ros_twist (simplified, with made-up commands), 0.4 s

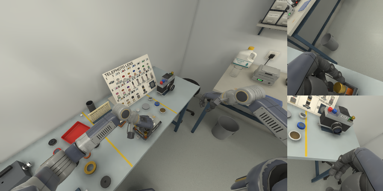R 484 -399 191, 0 0 -100, 99 17 0, 21, tips 14 29 124, 23 64 125, 7 65 125, -10 40 66, -21 39 60. L 432 -61 74, 0 0 -100, -8 100 0, 2, tips 3 -33 124, 27 -55 126, 7 -45 71, -9 -41 63, -22 -40 57. Base. Camera 114 -11 701, 70 -8 -71, -11 -99 0

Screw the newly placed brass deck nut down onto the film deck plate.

right_twist: {linear: {x: 0.000, y: 0.000, z: 0.000}, angular: {x: 0.00, y: 0.00, z: 0.00}}
right_gripper: {position: 0.021}
right_thumb: {thumb_x: 0.000, thumb_y: 0.000, thumb_z: 0.000}
right_index: {index_x: 0.000, index_y: 0.000, index_z: 0.000}
right_middle: {middle_x: 0.000, middle_y: 0.000, middle_z: 0.000}
right_ring: {ring_x: 0.000, ring_y: 0.000, ring_z: 0.000}
right_little: {little_x: 0.000, little_y: 0.000, little_z: 0.000}
left_twist: {linear: {x: 0.000, y: 0.000, z: 0.000}, angular: {x: 0.00, y: 0.00, z: 0.00}}
left_gripper: {position: 0.013}
left_thumb: {thumb_x: 0.021, thumb_y: 0.022, thumb_z: 0.000}
left_index: {index_x: -0.017, index_y: -0.021, index_z: 0.000}
left_middle: {middle_x: 0.000, middle_y: 0.000, middle_z: 0.000}
left_ring: {ring_x: 0.000, ring_y: 0.000, ring_z: 0.000}
left_little: {little_x: 0.000, little_y: 0.000, little_z: 0.000}
cmd_vel: {linear: {x: 0.000, y: 0.000}, angular: {z: 0.000}}
